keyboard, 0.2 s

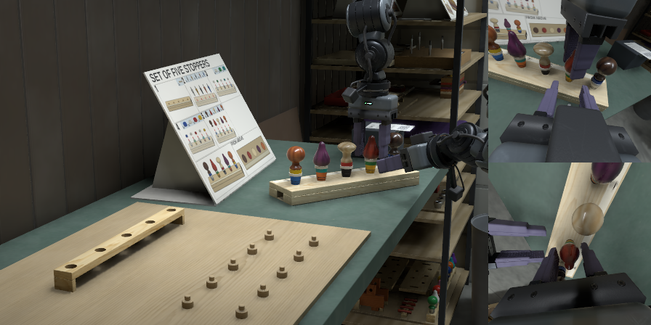R 274 358 1595, 0 100 0, -86 0 52, 44. L 310 376 1547, -57 36 74, 79 0 61, 43. Base. Camera 439, 0 23 97, 100 1 0

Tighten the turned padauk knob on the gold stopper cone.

R> q24 x40
